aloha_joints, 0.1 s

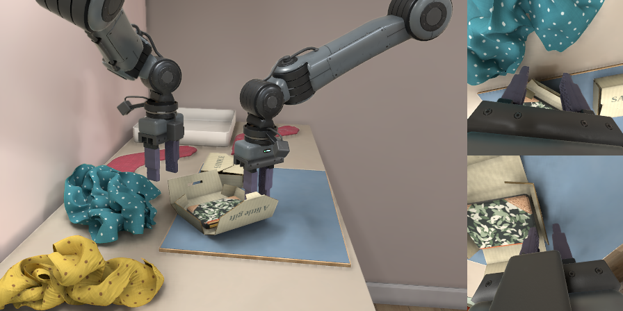R joints -6 21 -56 88 -17 -67 84, 191 -73 46, 0 -1 -100, -17 -99 1, 26. L joints 23 11 -57 66 -54 -58 -60, 364 45 80, 0 0 -100, 28 -96 0, 53. Torso joints 786. Base. Camera -377 559 422, 67 -66 -32, -69 -72 3
[0.403, 0.190, -1.001, 1.149, -0.943, -1.019, -1.052, 0.56, -0.097, 0.369, -0.978, 1.537, -0.298, -1.164, 1.462, 0.27, 0.786, 0.000, 0.000, 0.000]

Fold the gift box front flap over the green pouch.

[0.403, 0.190, -1.001, 1.149, -0.944, -1.019, -1.052, 0.56, -0.087, 0.351, -0.987, 1.517, -0.288, -1.163, 1.461, 0.00, 0.786, 0.000, 0.000, 0.000]
